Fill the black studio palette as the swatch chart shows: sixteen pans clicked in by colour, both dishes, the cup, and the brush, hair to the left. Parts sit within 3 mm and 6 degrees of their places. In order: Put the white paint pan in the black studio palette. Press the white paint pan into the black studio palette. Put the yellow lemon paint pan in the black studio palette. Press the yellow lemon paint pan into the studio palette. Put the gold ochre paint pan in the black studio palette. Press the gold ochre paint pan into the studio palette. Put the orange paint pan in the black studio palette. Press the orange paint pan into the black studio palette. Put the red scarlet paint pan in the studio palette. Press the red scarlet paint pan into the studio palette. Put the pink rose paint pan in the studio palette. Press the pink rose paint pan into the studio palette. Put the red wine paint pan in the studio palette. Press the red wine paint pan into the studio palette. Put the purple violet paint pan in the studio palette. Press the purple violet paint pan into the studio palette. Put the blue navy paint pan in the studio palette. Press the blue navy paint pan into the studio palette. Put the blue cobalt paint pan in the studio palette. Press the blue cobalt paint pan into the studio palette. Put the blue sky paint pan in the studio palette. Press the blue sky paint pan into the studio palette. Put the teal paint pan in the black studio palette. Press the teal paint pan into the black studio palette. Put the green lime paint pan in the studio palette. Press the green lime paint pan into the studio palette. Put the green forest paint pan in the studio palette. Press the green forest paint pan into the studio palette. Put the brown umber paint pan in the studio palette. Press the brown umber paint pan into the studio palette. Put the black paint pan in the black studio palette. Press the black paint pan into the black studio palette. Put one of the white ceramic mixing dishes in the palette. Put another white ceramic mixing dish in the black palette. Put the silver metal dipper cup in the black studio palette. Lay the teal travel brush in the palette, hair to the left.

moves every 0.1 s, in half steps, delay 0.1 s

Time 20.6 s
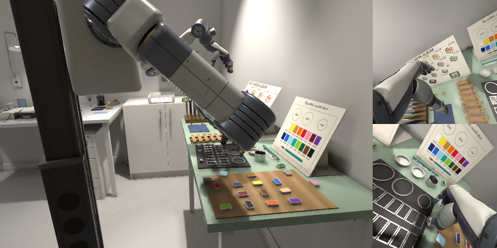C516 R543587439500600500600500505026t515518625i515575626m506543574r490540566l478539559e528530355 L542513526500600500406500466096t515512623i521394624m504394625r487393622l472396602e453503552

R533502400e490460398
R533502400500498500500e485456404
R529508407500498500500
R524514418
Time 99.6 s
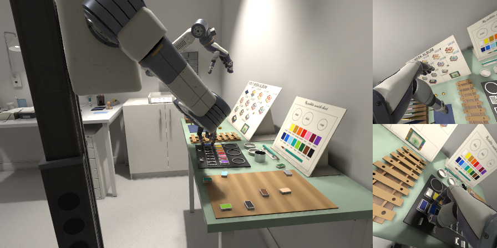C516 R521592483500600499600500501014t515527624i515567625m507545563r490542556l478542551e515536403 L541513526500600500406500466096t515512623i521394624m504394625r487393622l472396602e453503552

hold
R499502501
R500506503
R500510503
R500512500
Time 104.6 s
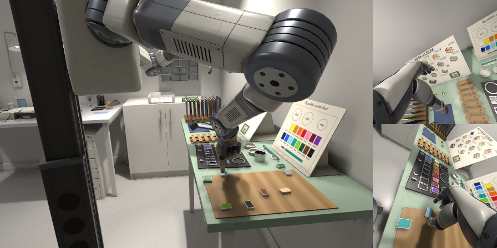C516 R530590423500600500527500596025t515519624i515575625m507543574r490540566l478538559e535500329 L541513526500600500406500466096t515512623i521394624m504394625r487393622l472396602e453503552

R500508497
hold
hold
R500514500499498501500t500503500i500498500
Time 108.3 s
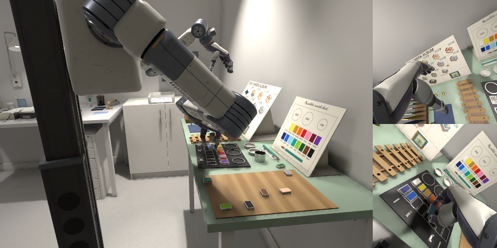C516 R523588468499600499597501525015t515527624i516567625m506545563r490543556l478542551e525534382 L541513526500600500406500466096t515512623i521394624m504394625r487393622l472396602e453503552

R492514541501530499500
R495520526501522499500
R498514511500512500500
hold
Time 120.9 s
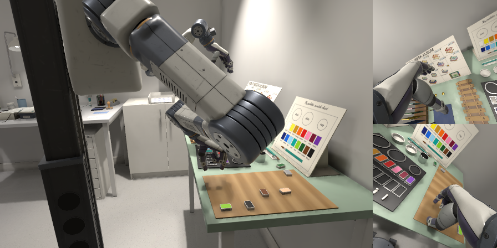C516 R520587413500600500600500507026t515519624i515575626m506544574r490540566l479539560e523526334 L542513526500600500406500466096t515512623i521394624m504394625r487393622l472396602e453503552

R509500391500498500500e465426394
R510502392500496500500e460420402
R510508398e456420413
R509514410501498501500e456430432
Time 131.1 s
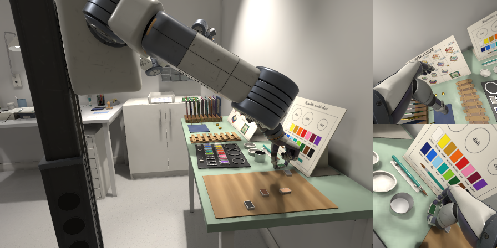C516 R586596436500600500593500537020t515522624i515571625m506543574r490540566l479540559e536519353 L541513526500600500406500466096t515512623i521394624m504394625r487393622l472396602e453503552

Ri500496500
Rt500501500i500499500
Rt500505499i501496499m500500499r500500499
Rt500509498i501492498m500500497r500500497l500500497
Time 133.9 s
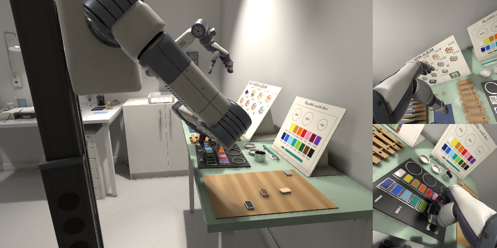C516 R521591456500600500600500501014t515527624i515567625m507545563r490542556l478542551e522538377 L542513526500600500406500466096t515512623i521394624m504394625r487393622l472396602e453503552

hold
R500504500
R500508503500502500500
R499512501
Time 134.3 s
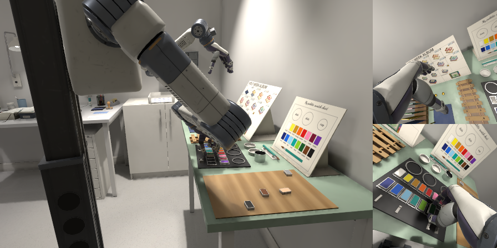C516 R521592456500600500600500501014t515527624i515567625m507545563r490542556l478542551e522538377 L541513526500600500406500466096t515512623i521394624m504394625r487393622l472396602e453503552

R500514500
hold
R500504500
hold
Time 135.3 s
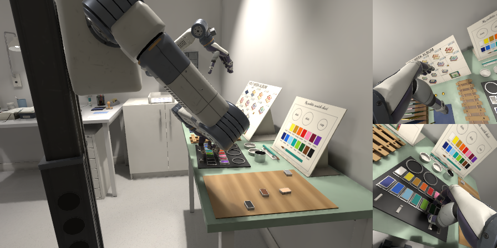C516 R521594456500600500600500500016t515526624i515569625m507545563r490542556l478542551e521539377 L541513526500600500406500466096t515512623i521394624m504394625r487393622l472396602e453503552

R497482500t500493500i500506500m500499505r500499502l500499501
R484484499t500495500i500504500m500500506r500498506l501498505
R473490500m500500506r500500505l500499504
R467500500m499500506r500500503l500499503
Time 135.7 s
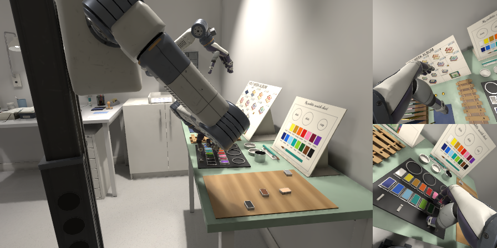C516 R519590456500600500600500500025t515519624i515575625m507544568r490540560l479540554e521538377 L542513526500600500406500466096t515512623i521394624m504394625r487393622l472396602e453503552

R473506500m499499505r500500502l500500502e492504509
R483514501r500500502
R494518500m500500502
R499520499r500500502l500500502
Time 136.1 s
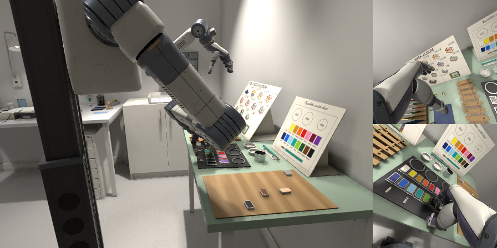C516 R515592456501600500600499500025t515519624i515575625m506543573r490541563l478540557e519540379 L541513526500600500406500466096t515512623i521394624m504394625r487393622l472396602e453503552

R500524497r500500502
R500524497
Rr500500501l501500501
Rr500499501
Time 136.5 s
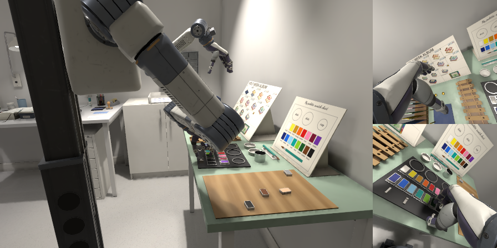C516 R515592456503600501600497500025t515519624i515574625m506543574r490541565l478540559e519540379 L541512525500600500406500466096t515512623i521394624m504394625r487393622l472396602e453503552

hold
Ri501502501l500499501
R499522499i501502502e471526487
Re443546477
Ri501503502e425554475
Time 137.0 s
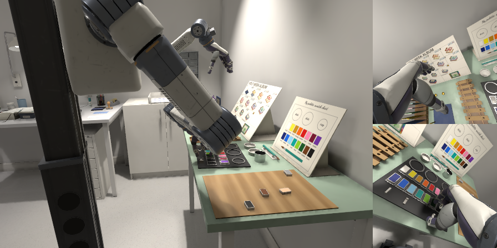C516 R515592457503600501600497499025t515519624i515574625m506543574r490540566l478539560e517542378 L541513525500600500406500466096t515512623i521394624m504394625r487393622l472396602e453503552

Re420550478
R499524499e416546482
Re412542486
Ri501503501e409536492
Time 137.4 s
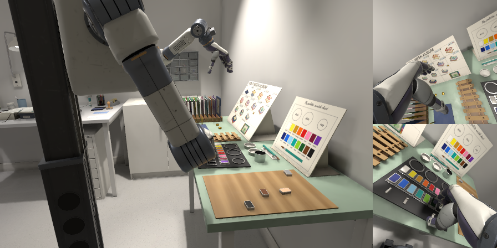C516 R515592457503600501600497499025t515519624i515574625m506543574r490540566l478539560e502552374 L541512525500600500406500466096t515512623i521394624m504394625r487393622l472396602e453503552

Re407530498
Ri502503501e402526502
R500522497e405520508
R500510497i502504501
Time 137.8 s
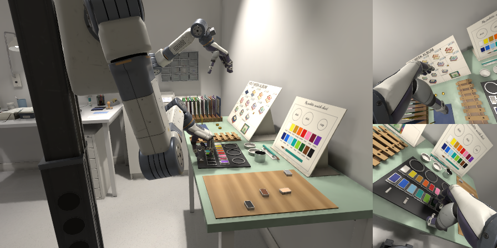C516 R515592456503600501600497499025t515519624i515574625m506543574r490540566l478539560e483558374 L541512525500600500406500466096t515512623i521394624m504394625r487393622l472396602e453503552

R500492497
R507480493497492506500
R515472484499484504500i500499500
R523478467500474500500i499498499
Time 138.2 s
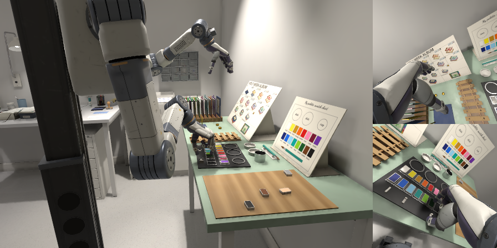C516 R515589455500600500600500503027t515519624i517578626m506544574r490540566l478539560e477559374 L542513526500600500406500466096t515512623i521394624m504394625r487393622l472396602e453504552

R529486451500466500500i499497499
R535494442500460500500
R537498442500460500500i499499500
R538500445500460500500
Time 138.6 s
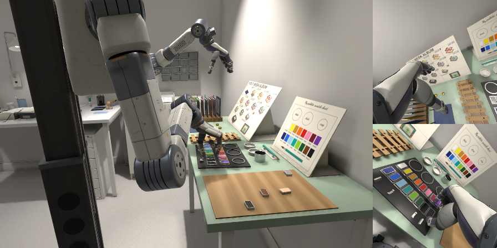C516 R521587445500600499596500528025t515519624i516575625m506544574r490540566l478539560e484558360 L541513526500600500406500466096t515512623i521394624m504394625r487393622l472396602e453503552

R538500445501462501500
R536500443501462501500
R536500441500460500500
R536502443500460500500
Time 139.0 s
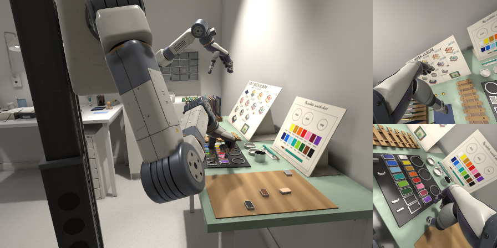C516 R529586433500600500584500554025t515519624i515575626m506544574r490540566l478539560e492550341 L541513526500600500406500466096t515512623i521394624m504394625r487393622l472396602e453503552

R537502442500460500500
R536502443501462501500
R536500443501462501500
R536500443499462501500
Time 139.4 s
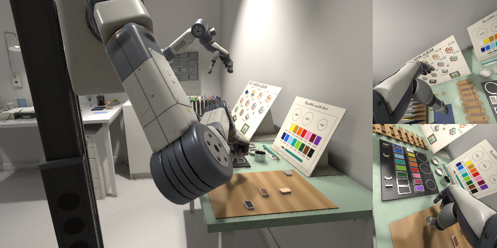C516 R537587421500600500565500576025t515519624i515575626m506544574r490540566l478539560e500537324 L541513526500600500406500466096t515512623i521394624m504394625r487393622l472396602e453503552

R537500442499462501500
R537500442501460501500
R536500443501460501500
R535502442500462500500
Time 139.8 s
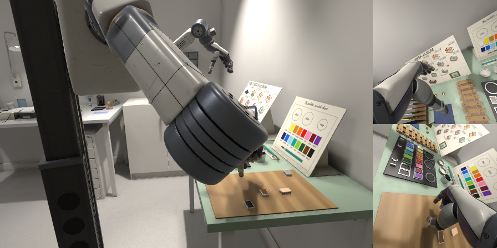C516 R545587409500600499540500592025t515519624i515575626m506544574r490540566l478539560e507522313 L541513526500600500406500466096t515512623i521394624m504394625r487393622l472396602e453503552

R535502442500462500500
R536506443501460501500
R536510446501460501500
R527520459501466501500
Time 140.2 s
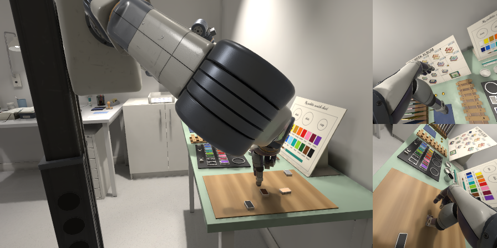C516 R552587397500600500513500599025t515519624i515575626m506544574r490540566l478539560e512510308 L541513526500600500406500466096t515512623i521394624m504394625r487393622l472396602e453503552

R515526475500472500500
R504522490500482500500
hold
hold
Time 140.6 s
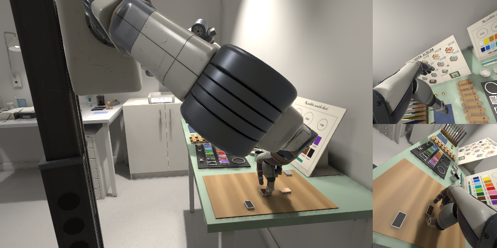C516 R555592392500600500496500600025t515519624i515575626m506544574r490540566l478539560e513511310 L542513526500600500406500466096t515512623i521394624m504394625r487393622l472396602e453503552

hold
R501516499499500501500t500501500i500497500
R501528499t500506499i501493499m500500499r500500499l501500498
R500522500t500502500i500497500m501500500r501500500l501500500
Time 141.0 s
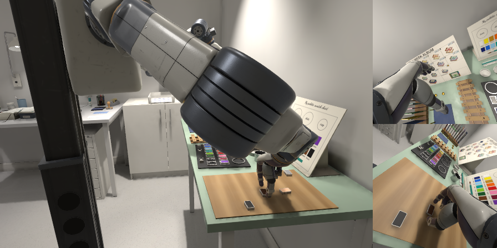C516 R555594392499600500496500600024t515519624i515574626m506544574r490540566l478539560e513512310 L541513526500600500406500466096t515512623i521394624m504394625r487393622l472396602e453503552

Rt500506499i500494499m500500499r500500499l501500499
Rt500500501i500499500m500500501r500500501l500500501
R501502499i500502500
hold
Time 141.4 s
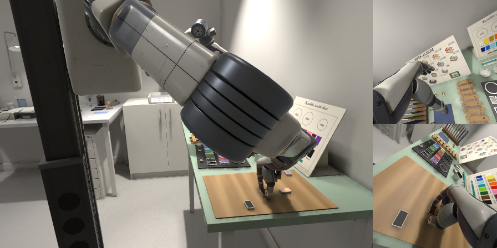C516 R555595392500600500496500600018t515523624i516569625m506543574r490540566l479539560e513514311 L541513526500600500406500466096t515512623i521394624m504394625r487393622l472396602e453503552

Rt500505500i500497500
Ri500492500
Rt500506500i500491500
Rt500502500i499500500
Rt500506499i500497499m500500499r500500499l500500499
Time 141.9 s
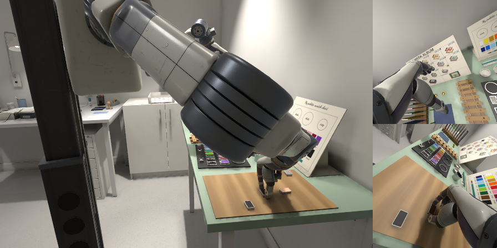C516 R555595392499600500496500600015t515525625i515567626m506543574r490540566l479539560e513514311 L541513526500600500406500466096t515512623i521394624m504394625r487393622l472396602e453503552

Rt501510497i501493498m500500497r500500497l501500497
R500500500
R499486501500506500500t500510498i501491498m500500497r500500497
R496470507500514500500t500509498i501490497m500500497r500500497l501500497
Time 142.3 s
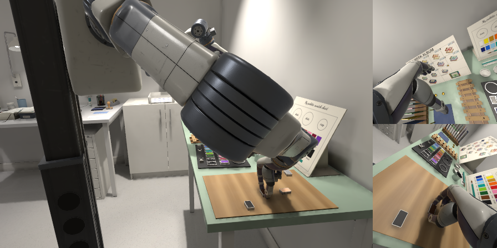C516 R555595392500600500496500600013t516527624i515568625m506544572r490540564l479539558e513513311 L541513526500600500406500466096t515512623i521394624m504394625r487393622l472396602e453503552

R487466523499526499500m500500497
R477472539499536499500i501491498m500500497r500500497
R471482549500540500500m500500497r500500497l500500498
R469490551501540501500
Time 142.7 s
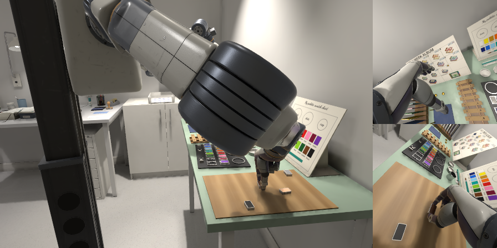C516 R553589396500600499514501599013t515527624i515567625m507544569r490540561l479539555e512511309 L541513526500600500406500466096t515512623i521394624m504394625r487393622l472396602e453503552

R468496555500540500500m500500497r500501497l500501498
R469500554500540500500
R469500554501540499500m500500497l500501499
R469500551501540499500
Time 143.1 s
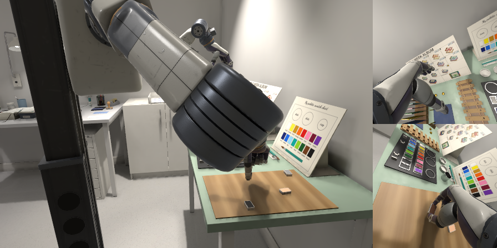C516 R546588408499600499541501591013t515527624i515568625m507544565r490540558l479540552e510518311 L542513526500600500406500466096t515512623i521394624m504394625r487393622l472396602e453503552

R469500554500540500500m500501498r499501499l500501499
R471500552499540499500
R471500552499540499500
R471500552499540499500r500502499l500501499
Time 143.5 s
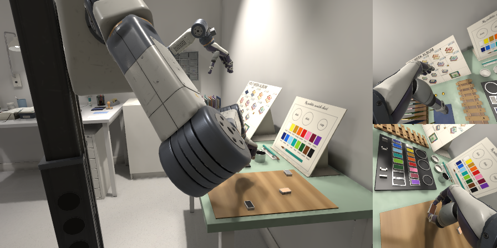C516 R540588419499600500565501576014t515527624i515568625m507544563r490541557l478541552e504532320 L541513526500600500406500466096t515512623i521394624m504394625r487393622l472396602e453503552

R469500554500540500500
R468500552500540500500
R468500552499538499500
R469500554499538499500e468546585
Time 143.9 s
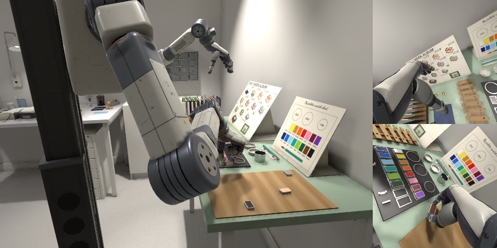C516 R534588430499600500585501553014t515527624i515568625m507545563r490543556l478542551e496546335 L541513526500600500406500466096t515512623i521394624m504394625r487393622l472396602e453503552

R468502552499540499500e468540588
R467502554499540499500
R468504552500538500500
R472508551500538500500
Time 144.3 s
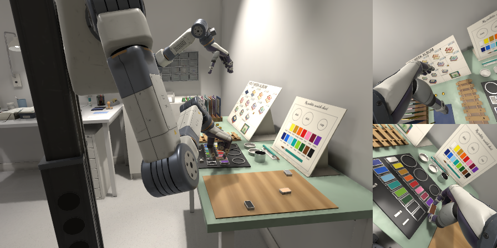C516 R527588441500600500596500527014t515527624i515568625m507545563r490543556l478542551e489555353 L542513526500600500406500466096t515512623i521394624m504394625r487393622l472396602e453503552

R476516541499532499500
R483520528499526499500
R493514513500514500500
R499506504
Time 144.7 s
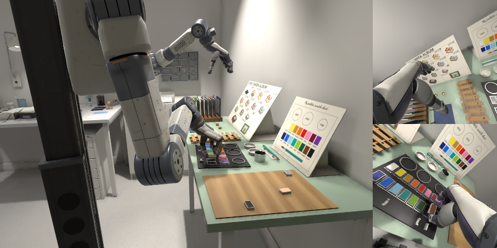C516 R522591449500600499600500503014t515527624i515568625m507545563r490543556l478542551e481558368 L541513526500600500406500466096t515512623i521394624m504394625r487393622l472396602e453503552

R500502500500500500500
hold
hold
R499502501
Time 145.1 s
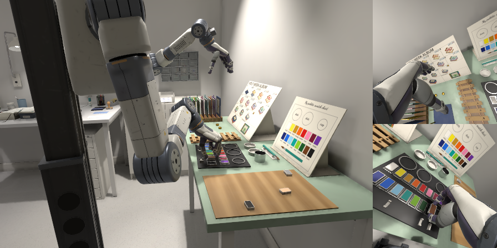C516 R522592450500600499600500501014t515527624i515568625m507545563r490543556l478542551e481559369 L541513526500600500406500466096t515512623i521394624m504394625r487393622l472396602e453503552

R497506500
R497510500500502500500
R499512501
R499508501
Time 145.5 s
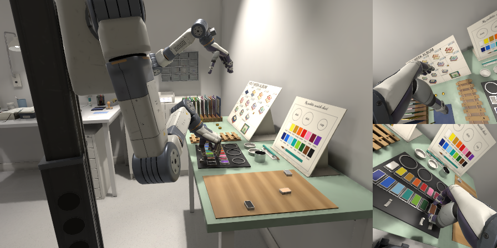C516 R521593450500600499600500500014t515527624i515568625m507545563r490543556l478542551e480559369 L541513526500600500406500466096t515512623i521394624m504394625r487393622l472396602e453503552

R500504500
hold
hold
Rt500504499i501495499
R500500500t499500500i500500501
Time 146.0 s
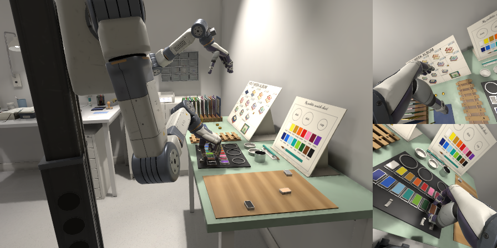C516 R521594450500600499600500500014t515527624i515568625m507545563r490543556l478542551e480559369 L541513526500600500406500466096t515512623i521394624m504394625r487393622l472396602e453503552

R500498500t500498500i500502500
R500494500t500496500i500504500
R500488500t500492500i500507499m500499503r500499502l500499501
R496482499m500499506r500497503l501497503
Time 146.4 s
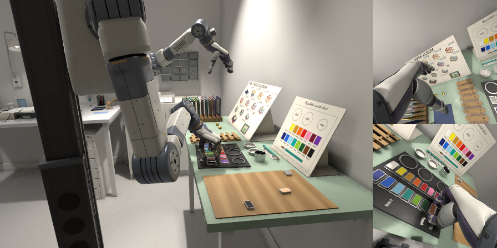C516 R521593450500600499600500500018t515524624i515571626m507545563r490543556l478542551e480559369 L541513526500600500406500466096t515512623i521394624m504394625r487393622l472396602e453503552

R484484499t500496500i500503500r500498506l501498505e501500499
R472492498m500500506r500499504
R470500497m500500506r500500503l500500502
R474506498r500500502l500500503
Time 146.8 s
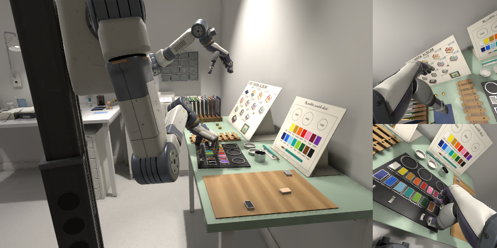C516 R517590450500600499600500500025t514519624i515575625m507543570r490540561l479539555e480559369 L542513526500600500406500466096t515512623i521394624m504394625r487393622l472396602e453503552

R484512499r500500502
R494518500r500500502l500500503
R500520500r500500502
R499524499r500500502
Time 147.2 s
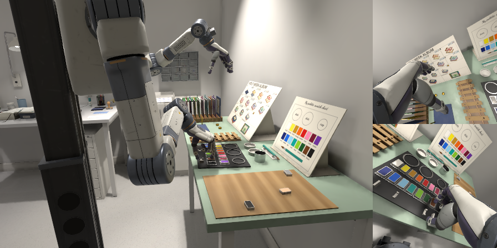C516 R515592450501600500600499500025t515519624i514575625m507543574r490540564l478539558e477559368 L541513526500600500406500466096t515512623i521394624m504394625r487393622l472396602e453503552

R499524499r500500502l501500501
Ri501500501
Ri502500501
hold
R497520497i502501501
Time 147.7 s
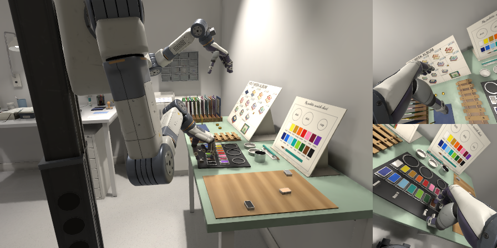C516 R515592450503600500600497500025t515519624i514574625m507543574r490540566l479539560e477559368 L541513525500600500406500466096t515512623i521394624m504394625r487393622l472396602e453503552

R496504499
R499488499497496509500
R504476493499490504500i501500501
R508472480500482503500
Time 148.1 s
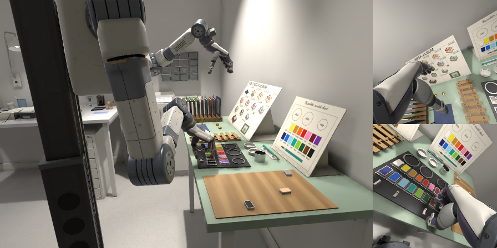C516 R515590449500600499600500502026t515519624i516575626m507544574r490540566l479539560e477559368 L542513526500600500406500466096t515512623i521394624m504394625r487393622l472396602e453504552

R511480461500472503500i499500500e532488439
R519488447500466500500i499499499e538482415
R522496441500464500500e537474404
R520500443501462501500
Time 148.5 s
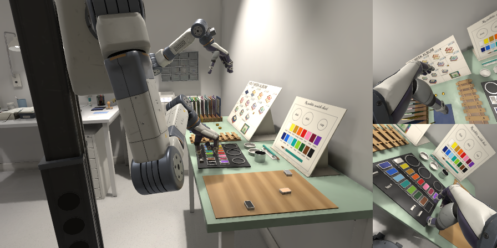C516 R518587441500600499598500522025t515519624i515575626m507544574r490540566l479539560e483557357 L541513526500600500406500466096t515512623i521394624m504394625r487393622l472396602e453503552

R520498443500462500500
R522500441500462500500
R522500441500462500500
R520500440501464501500
